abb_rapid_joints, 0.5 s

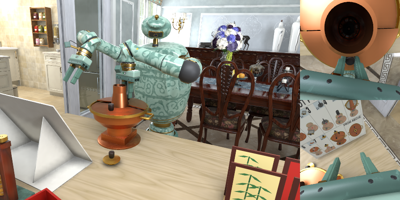R joints 129 20 -104 92 -125 87 -132, 634 -66 1042, 57 1 -82, 1 -100 0, 55. L joints 106 34 -77 114 144 -127 131, 446 115 978, 0 -1 -100, 7 -100 1, 23. Torso joints 223. Base. Camera 1098 810 1234, -73 -62 -28, -66 75 5
T_ROB_R: MoveAbsJ [128.9,20.3,-103.7,91.6,-125.0,86.9,-131.8], vmax, fine, tool0;
T_ROB_R: g_MoveTo 55.2;
T_ROB_L: MoveAbsJ [106.3,33.8,-76.8,114.5,143.5,-126.9,130.8], vmax, fine, tool0;
T_ROB_L: g_MoveTo 22.7;
Set_torso [222.8];
Set_base [0.0,0.0,0.0];

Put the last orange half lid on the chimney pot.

T_ROB_R: MoveAbsJ [128.9,20.2,-103.7,91.5,-125.0,86.8,-131.8], vmax, fine, tool0;
T_ROB_L: MoveAbsJ [104.3,34.0,-77.0,115.2,141.0,-126.0,130.4], vmax, fine, tool0;
T_ROB_L: g_MoveTo 12.6;
Set_base [0.1,0.1,0.0];
